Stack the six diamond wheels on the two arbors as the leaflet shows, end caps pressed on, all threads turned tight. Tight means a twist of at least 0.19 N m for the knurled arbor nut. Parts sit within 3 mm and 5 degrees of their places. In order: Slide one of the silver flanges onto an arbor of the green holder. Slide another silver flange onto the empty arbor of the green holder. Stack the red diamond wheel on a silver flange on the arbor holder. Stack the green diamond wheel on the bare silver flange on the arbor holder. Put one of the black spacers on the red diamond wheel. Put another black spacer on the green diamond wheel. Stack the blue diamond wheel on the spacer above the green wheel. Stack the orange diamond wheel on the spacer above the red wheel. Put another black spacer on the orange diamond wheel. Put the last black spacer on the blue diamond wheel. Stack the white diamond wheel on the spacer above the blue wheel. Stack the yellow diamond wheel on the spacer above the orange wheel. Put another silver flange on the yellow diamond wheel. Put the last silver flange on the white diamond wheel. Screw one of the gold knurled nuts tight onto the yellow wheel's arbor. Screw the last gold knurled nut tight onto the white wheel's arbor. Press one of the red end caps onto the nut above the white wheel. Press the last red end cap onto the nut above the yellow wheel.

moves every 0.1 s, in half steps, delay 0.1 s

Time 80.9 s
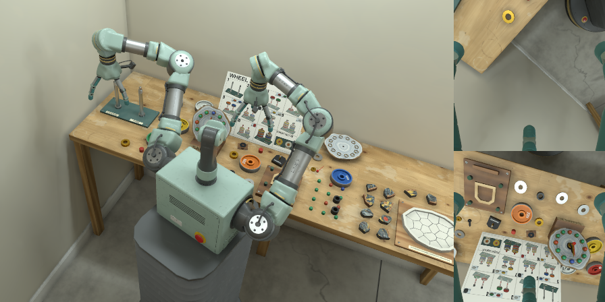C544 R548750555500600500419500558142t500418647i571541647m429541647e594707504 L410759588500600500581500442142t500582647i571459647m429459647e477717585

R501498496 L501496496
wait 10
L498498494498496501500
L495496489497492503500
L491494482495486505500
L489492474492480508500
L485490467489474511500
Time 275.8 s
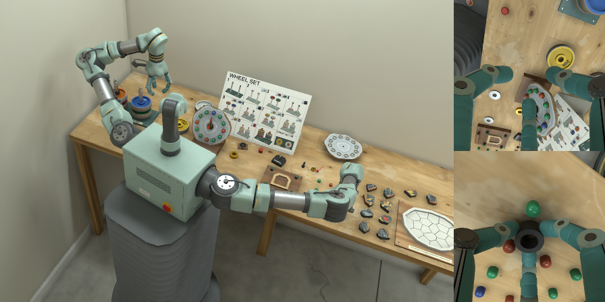C544 R650845529500600500406500534026t500479646i518510646m481510646e616766470 L450771617500600500453500588042t500529646i525485647m475485647e386738608

hold
hold
R500482498
R498466500
R496444509500498498500
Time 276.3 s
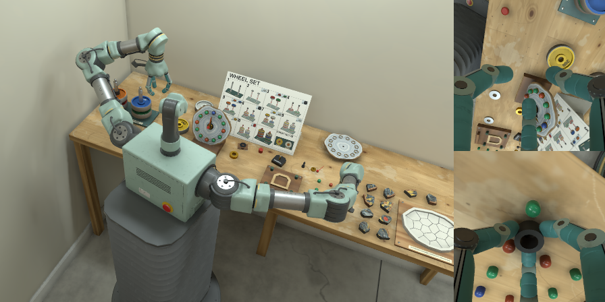C544 R650844529500600500406500534026t500479646i518511646m481510646e616766470 L450771617500600500453500588042t500529646i525485647m475485647e386738608

R490430522500494498500
R480428553500488500500
R470436584500482500500
R458454613500480500500
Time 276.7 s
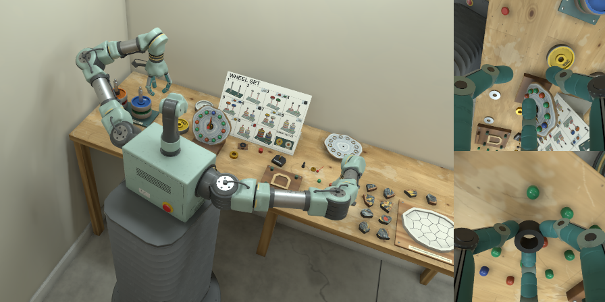C544 R649835532500600500405500531026t500479646i518511646m481510646e616762471 L450771617500600500453500588042t500529646i525485647m475485647e386738608

R449468627500478500500
R439470629500476500500
R430466625500476500500
R422454616500476500500m513494494
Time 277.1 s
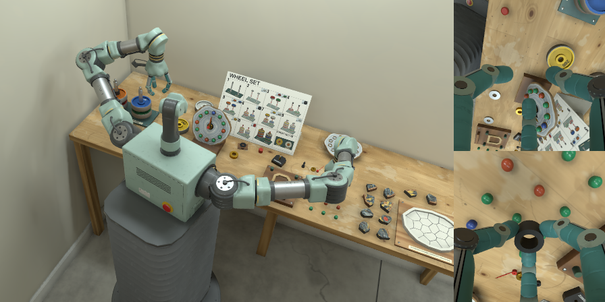C544 R642829552500600500402500520026t500479646i518511646m481510646e616758487 L450771618500600500453500588042t500529646i525485647m475485647e386738608

R416446609500476500500
R413438602502476500500
R410432598502476500500e466456591
R407430595500478500500
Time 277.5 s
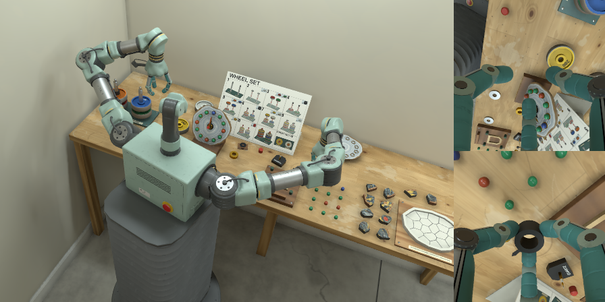C544 R627820573500600500400500505026t500479646i518511646m481510646e611752505 L450771618500600500453500588042t500529646i525485647m475485647e385738608

R406426591500478500500
R406426589500478500500
R406426589500476500500
R406426589500476500500
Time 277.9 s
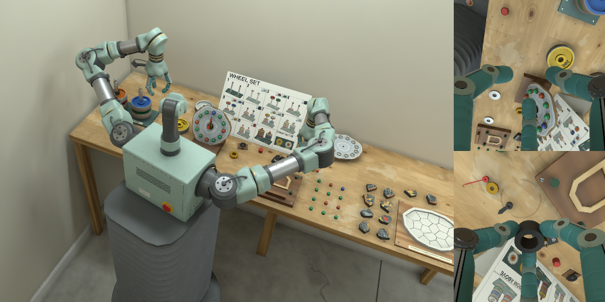C544 R614810586500600500400500493026t500479646i518511646m481510646e606746515 L450771618500600500453500588042t500529646i525485647m475485647e385739608

R408428588500476500500
R411430586502478502500
R418436578502480502500
R431446563502484500500
